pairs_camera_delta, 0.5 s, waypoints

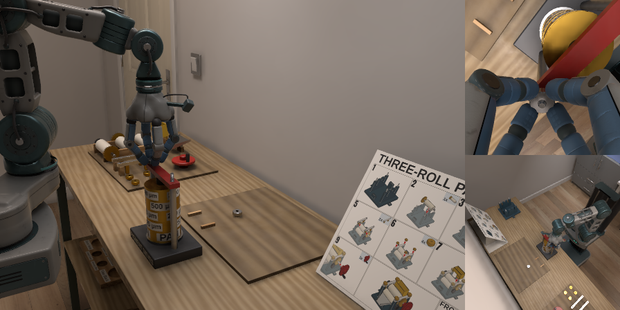R -191 5 1048, -1 94 33, -90 13 -41, 19, tips 0 -18 157, 18 0 157, 0 20 158, -20 0 157. Base. Camera 562, 1 -94 -33

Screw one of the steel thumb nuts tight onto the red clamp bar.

position x=+0 y=-4 z=-1 rotation rx=+0.3 ry=-23.1 rz=-8.0 grip=+10 thumb thumb_x=+0 thumb_y=-6 thumb_z=+0 index index_x=+6 index_y=+0 index_z=+0 middle middle_x=+0 middle_y=+6 middle_z=+0 ring ring_x=-6 ring_y=+0 ring_z=+0 | base forward=+0 left=+0 turn_left=+0.0
